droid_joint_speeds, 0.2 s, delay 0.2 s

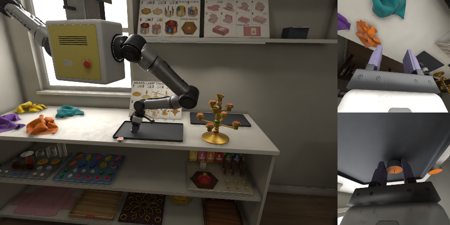R joints 30 45 -93 123 34 -64 -20, 207 -123 28, -6 25 -97, -97 -25 0, 37. L joints 7 126 -30 134 106 -52 -117, 289 460 382, 0 0 -100, 60 -80 0, 52. Torso joints 580. Base. Camera -802 -692 570, 89 30 -35, 32 -95 1

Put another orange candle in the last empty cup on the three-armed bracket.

[0.24, 0.68, 0.08, 0.31, 0.44, 0.20, -0.39, 0.65, 0.01, 0.00, -0.01, 0.00, 0.00, 0.00, -0.01, 0.44, 0.000, 0.000, 0.000, 0.00]
